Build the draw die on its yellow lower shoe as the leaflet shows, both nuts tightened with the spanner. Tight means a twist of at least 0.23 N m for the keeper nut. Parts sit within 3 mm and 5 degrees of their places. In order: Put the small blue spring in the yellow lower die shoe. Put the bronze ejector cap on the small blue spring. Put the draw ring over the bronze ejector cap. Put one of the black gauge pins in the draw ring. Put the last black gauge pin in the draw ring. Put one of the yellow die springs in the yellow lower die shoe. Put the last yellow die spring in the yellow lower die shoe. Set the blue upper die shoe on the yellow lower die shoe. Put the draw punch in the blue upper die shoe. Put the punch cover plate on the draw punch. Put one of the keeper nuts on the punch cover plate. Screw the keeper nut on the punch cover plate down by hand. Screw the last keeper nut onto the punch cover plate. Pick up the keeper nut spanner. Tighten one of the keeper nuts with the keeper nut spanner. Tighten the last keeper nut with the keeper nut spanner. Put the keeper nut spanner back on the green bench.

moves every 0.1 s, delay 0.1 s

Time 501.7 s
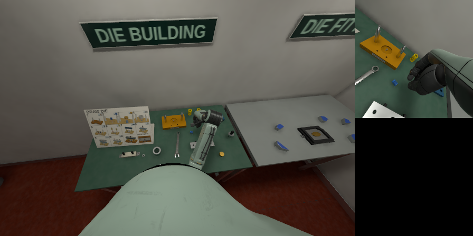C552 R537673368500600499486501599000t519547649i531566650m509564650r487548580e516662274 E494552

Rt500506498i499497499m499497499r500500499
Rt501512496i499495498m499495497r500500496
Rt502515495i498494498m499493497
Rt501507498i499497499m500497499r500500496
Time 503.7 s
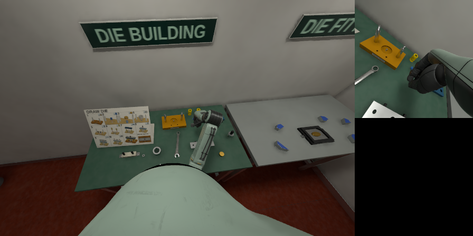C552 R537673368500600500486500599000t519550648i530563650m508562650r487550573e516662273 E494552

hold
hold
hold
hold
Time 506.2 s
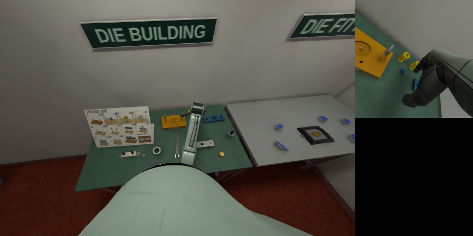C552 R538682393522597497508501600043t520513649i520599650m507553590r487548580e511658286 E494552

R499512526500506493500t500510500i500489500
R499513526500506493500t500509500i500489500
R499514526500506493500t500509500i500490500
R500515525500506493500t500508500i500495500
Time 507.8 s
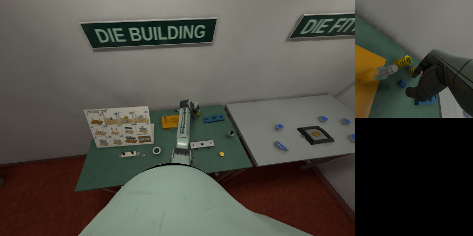C552 R538699411532594491526500596018t520530649i520582650m508553590r487548579e507650300 E494552

R500517500501500501500
R500516500
R500514500
R500512500
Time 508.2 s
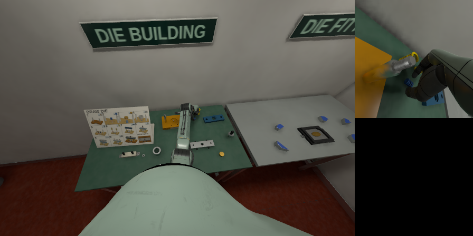C552 R539706411531595492526500596018t520530649i520582650m508553590r487548579e508651300 E494552

R500509499
R500505500
hold
hold
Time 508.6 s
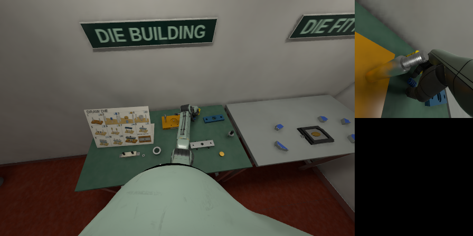C552 R539708411531595492526500596018t519530649i520582650m508553590r487548579e508650300 E494552

Rt501504500i500499500
Rt500507500i500496500
hold
Rt501507499i500496500
Rt501505500i500495500
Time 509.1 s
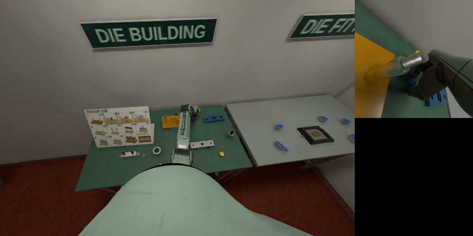C552 R539708411531595492526499596011t518535649i520580650m508553590r487548579e508650300 E494552

Rt501505500i501495500
R500504498499500500500i501495500
Rt501505500i501494500
Rt501505500i501493500
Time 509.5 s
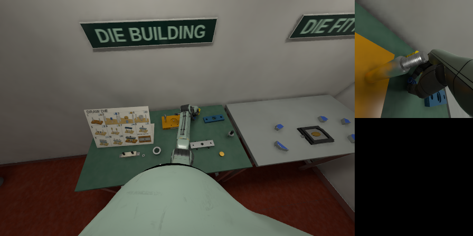C552 R539708411532595493526499597005t519540649i521577651m508553590r487548579e508651300 E494552

Rt500501499i500497499
Rt500506498i501492497m500500498r500500499
Rt501511496i502486495m500499496r500500497
Rt502515495i503482494r500500496
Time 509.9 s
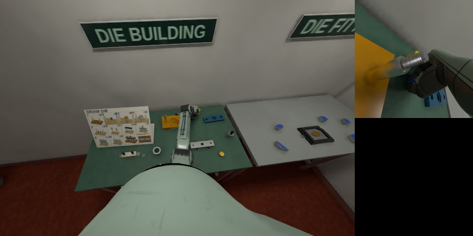C552 R539708411532595493526499597004t519541649i521576650m508553589r487548579e508651300 E494552

Ri503484495m500500496
Rm500500496r500500497
Rm500500496r500500497
Rm500500496r500500497
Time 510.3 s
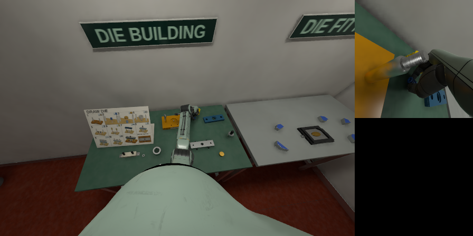C552 R539708411532595493526499597002t519542648i521575650m508552583r487548574e508651300 E494552

R499502498m500500496r500501497
R499493498m500500496r500501497
R500481498499500501500
R502472496501498505500t501512497i501485496m500501497r499501497
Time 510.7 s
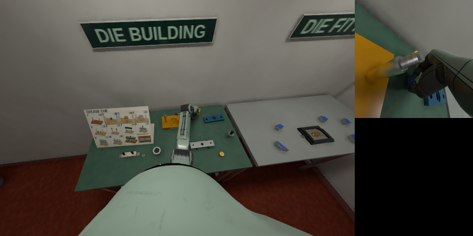C552 R538706410531595492526500597002t519542648i522575650m508552579r487549570e508651299 E494552

R503472490502497509500t501510497i501487496
R505480485503496513500t502512496i502486496m500501498r500501498
R506488484503495516500t502515495i502485495m500501499r500502499
R506494483503494517500
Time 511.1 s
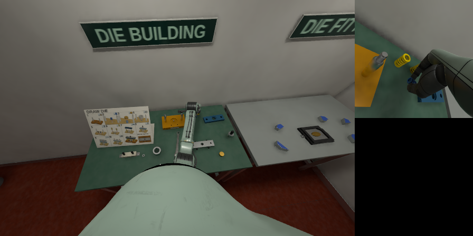C552 R539695405514599498520499598003t519541648i521574650m508554576r486551568e512654293 E494552

R505497483503494517500
R505498483503495518500
R505499483503495518500
R506500483502495518500
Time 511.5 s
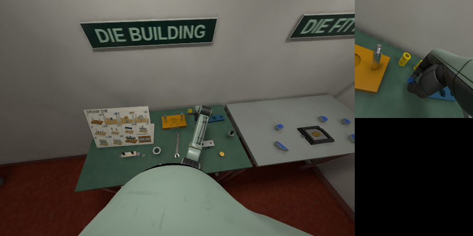C552 R540694398488599503512499599003t519541648i521574650m508554576r486552567e518656287 E494552

R506501484502495518500
R506503484501494518500
R505504483501494517500
R505504484501495517500
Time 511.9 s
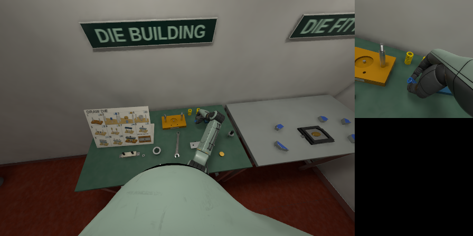C552 R542695391462593503503498600003t519541648i521574650m508554576r486552567e525656284 E494552

R505505484500495518500
R506505484500494518500
R506507484500494517500
R505508484500495517500
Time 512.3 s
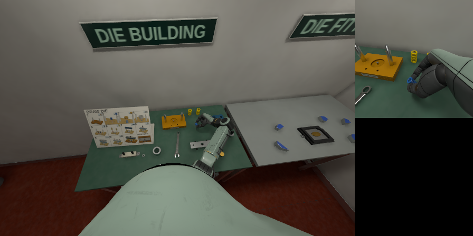C552 R543697384442581500496498600003t519541648i521574650m508554576r486552567e530655284 E494552

R504509485499495517500
R504511486499495515500
R504512487499495514500
R502514490499497511500
